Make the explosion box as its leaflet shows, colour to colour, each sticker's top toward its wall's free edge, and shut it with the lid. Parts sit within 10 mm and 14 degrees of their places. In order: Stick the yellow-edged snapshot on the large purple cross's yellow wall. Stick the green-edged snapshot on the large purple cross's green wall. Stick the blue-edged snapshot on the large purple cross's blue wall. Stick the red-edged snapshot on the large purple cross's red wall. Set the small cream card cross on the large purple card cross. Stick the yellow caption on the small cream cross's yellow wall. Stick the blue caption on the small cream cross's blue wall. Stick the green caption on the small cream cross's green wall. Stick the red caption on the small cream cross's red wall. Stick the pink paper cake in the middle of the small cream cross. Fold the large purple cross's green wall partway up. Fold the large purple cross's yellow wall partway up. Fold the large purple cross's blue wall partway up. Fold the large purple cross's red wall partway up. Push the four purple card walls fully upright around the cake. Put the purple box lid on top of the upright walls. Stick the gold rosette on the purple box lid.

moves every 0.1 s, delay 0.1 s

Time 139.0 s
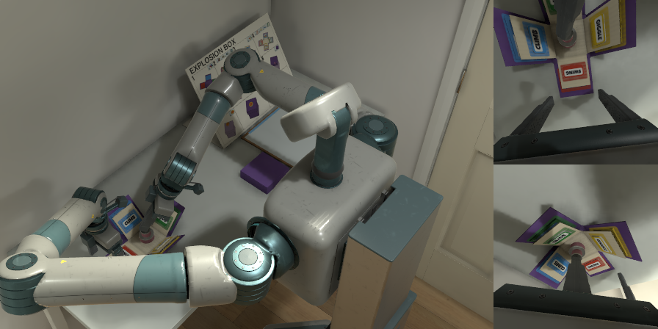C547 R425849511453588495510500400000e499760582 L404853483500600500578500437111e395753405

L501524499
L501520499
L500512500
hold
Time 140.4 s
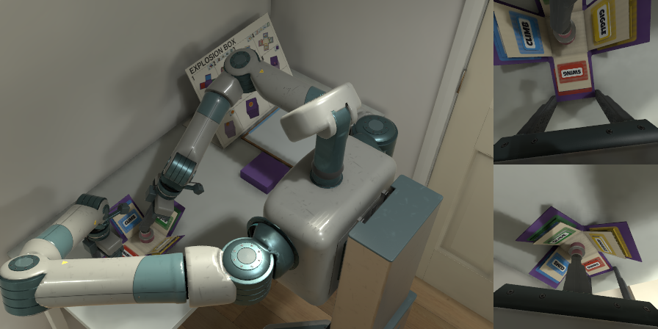C547 R425849511453588495510500400000e499760582 L404857483500600499577500436096e395755406

L514460516504500497506
L520460523508500493500
L526465531515500488500
L530470537519500484500
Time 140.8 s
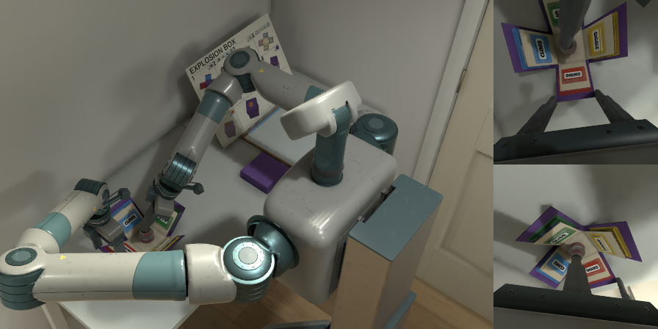C547 R425849511453588495510500400000e499760581 L408845488504600504577500436096e395749405

L532480540521500483500
L532489539519500485500
L529497535516500487500e500517499
L523503529513500490500
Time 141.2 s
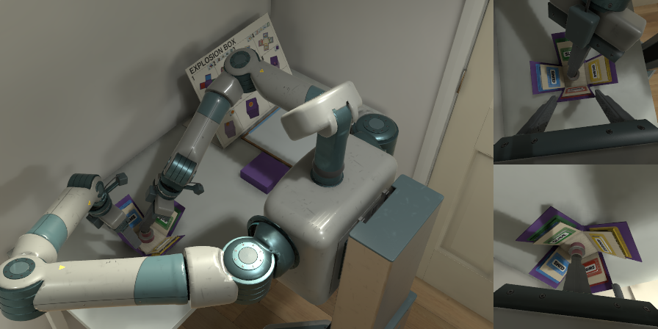C547 R425849511453588495510500400000e499760582 L419838502523594527577500437096e395754402

L515504518
L505503507
L491501489497500503500
L478500473492500507500
